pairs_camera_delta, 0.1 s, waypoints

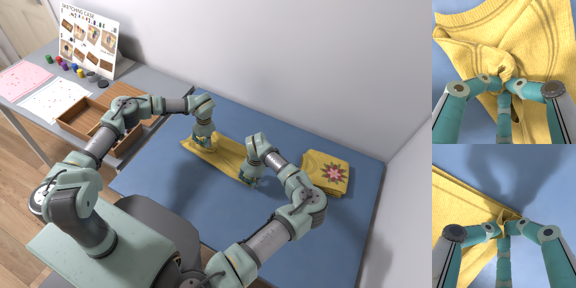R 139 149 1138, -1 61 79, -51 68 -53, 3, tips 0 -10 143, 8 4 142, -8 4 143. L -52 -4 1233, -2 61 80, 50 -68 53, 3, tips 0 10 143, 9 -4 142, -8 -4 142. Base. Camera 1016, 1 -61 -79

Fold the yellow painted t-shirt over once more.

R: position x=+2 y=-2 z=+1 rotation rx=+0.2 ry=-0.5 rz=-0.3 grip=+7 thumb thumb_x=+0 thumb_y=+17 thumb_z=-10 index index_x=-23 index_y=-12 index_z=-17 middle middle_x=+22 middle_y=-12 middle_z=-16 | L: position x=+6 y=-5 z=+9 rotation rx=+0.3 ry=+0.2 rz=-0.3 grip=+5 thumb thumb_x=+0 thumb_y=-16 thumb_z=-10 index index_x=-23 index_y=+12 index_z=-17 middle middle_x=+22 middle_y=+12 middle_z=-17 | base forward=+0 left=+0 turn_left=+0.0
